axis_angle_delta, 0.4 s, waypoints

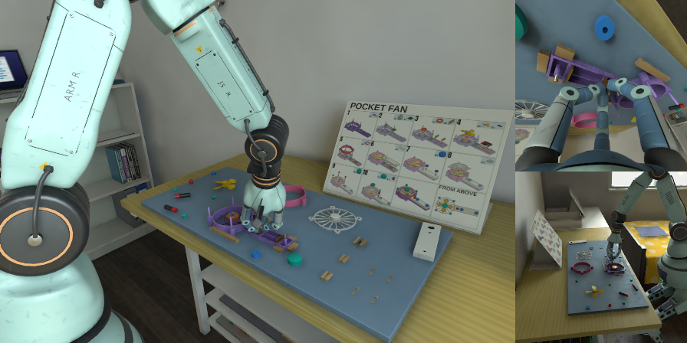R 359 -57 45, 19 28 -94, -4 96 27, 6, tips 0 -1 143, 12 11 147, -12 11 147. Base. Camera -111 -498 441, 67 64 -37, 67 -74 -6

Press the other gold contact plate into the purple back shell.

position: 0.1 0.0 -0.3; rotation: 0.03 1.00 -0.01 7.4; gripper: 0.6; thumb: 0.0 1.9 -1.4; index: -0.6 -1.5 -0.6; middle: 0.6 -1.5 -0.5
base: 0.0 0.0 0.0
